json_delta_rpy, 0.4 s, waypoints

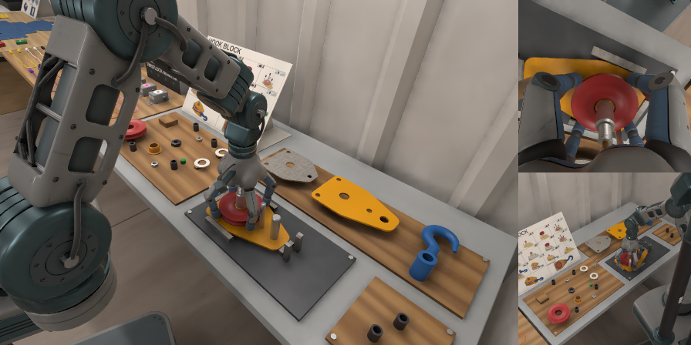R 473 29 30, 0 0 -100, 8 100 0, 106, tips 0 -62 157, 62 0 157, 0 63 157, -64 0 157. Base. Camera 252 -461 540, 38 70 -60, 90 -44 5

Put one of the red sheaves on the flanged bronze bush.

{"arm": {"position": {"x": -0.9, "y": 0.1, "z": 9.5}, "rotation": {"roll": 0.1, "pitch": 0.0, "yaw": 0.0}, "grip": 0.76, "thumb": {"thumb_x": 0.0, "thumb_y": -8.0, "thumb_z": 0.0}, "index": {"index_x": 8.0, "index_y": 0.0, "index_z": 0.0}, "middle": {"middle_x": 0.0, "middle_y": 6.8, "middle_z": 0.1}, "ring": {"ring_x": -6.7, "ring_y": 0.0, "ring_z": 0.1}}, "base": {"forward": 0.1, "left": 0.0, "turn_left": 0.0}}
